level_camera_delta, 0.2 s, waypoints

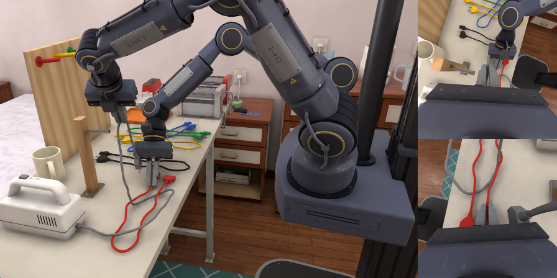R -170 535 828, -2 78 -63, -100 0 3, 5. L -229 318 800, 1 86 51, 100 0 -1, 5. Base. Camera 551, 0 43 90, 100 0 0

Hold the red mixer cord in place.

R500500500500500500495 L500500500500500500495 B500500500
